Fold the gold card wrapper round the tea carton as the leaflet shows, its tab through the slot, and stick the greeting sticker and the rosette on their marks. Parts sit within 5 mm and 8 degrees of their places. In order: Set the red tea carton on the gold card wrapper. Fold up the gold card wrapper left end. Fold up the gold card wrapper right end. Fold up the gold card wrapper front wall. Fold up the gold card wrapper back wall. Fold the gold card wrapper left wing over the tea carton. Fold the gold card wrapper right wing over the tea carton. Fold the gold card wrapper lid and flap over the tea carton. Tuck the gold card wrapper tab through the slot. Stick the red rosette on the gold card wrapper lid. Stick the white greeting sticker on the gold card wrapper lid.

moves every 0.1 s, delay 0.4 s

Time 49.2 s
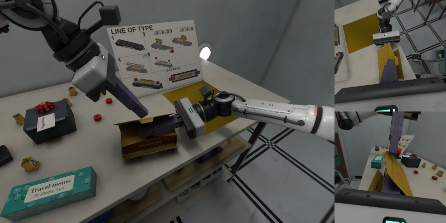C541 R480584322406520474473500596000e597551291 L485565322548587513527500404000e389504273

R538493510
R537493510e511493493
R535493510500500500540
R525497509500500500540
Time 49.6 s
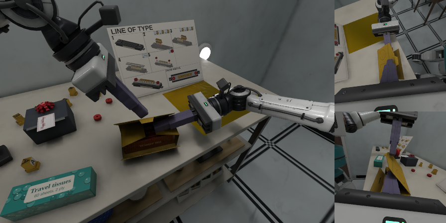C541 R493580325406521474473500596000e603549287 L485564322548587513527500404000e389504273

R514501507500500500540
R508502506500499500540
R506503506500499499540
R503509504501500495540
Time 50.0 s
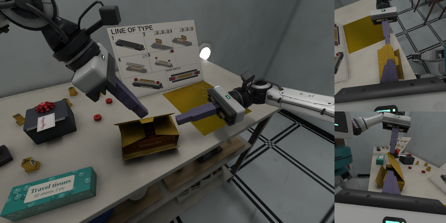C541 R508577329406521475474500597000e609547284 L485565322548587513527500404000e389504273

R500514502503500491540
R498516500503500488540
R498516500503500488537
R498516501504500488500
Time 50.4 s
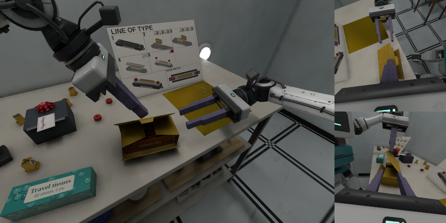C541 R512579332406522474473500596061e608547284 L485565322548587513527500404000e389504273

R499515501503500489500
R500509500502500493500
R500503500
hold
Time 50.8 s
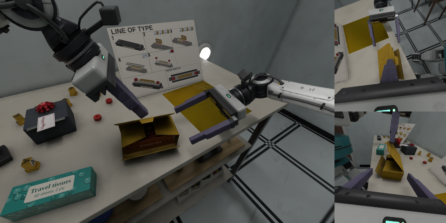C541 R511586332411539475473500596128e608543285 L485565322548587513527500404000e389504273

hold
R498512499e499502500
R494522497e495507504
R488520496
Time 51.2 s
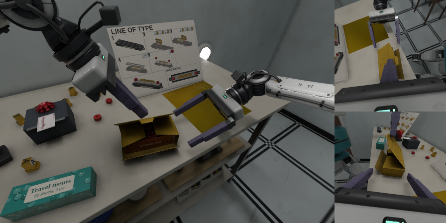C541 R511589332415547476473500596128e607541286 L485565322548587513527500404000e389504273

R483512495
R480506493
R479502494500500500490
R486500498
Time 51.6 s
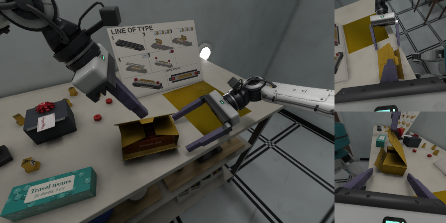C541 R509595331415547476473500596128e606542286 L485565322548587513527500404000e389503273

R495500503500500500480
R499500505
R499500504500500500490
R499500504
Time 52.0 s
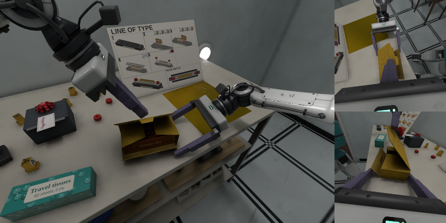C541 R501597329415547476473500596128e603544288 L485564322548587513527500404000e389504273

R499500504500500500490
R499500503
R499500503 L501501498
L504507489
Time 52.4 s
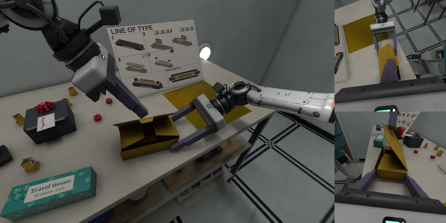C541 R500597331415547476472500596098e601544289 L485565322548587513527500404000e389504273

R500500501500501500496 L506514480
L506519476
L506521478
L505524483
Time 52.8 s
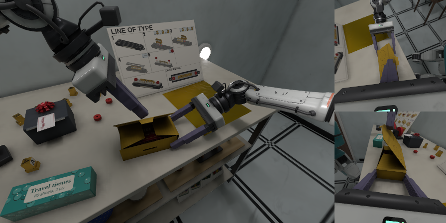C541 R500597332415547475472500596092e600545290 L485565321548587513527500404000e389504273

L503525488
L502524492e501502503
L501523495e502502504
L501520497e502503505
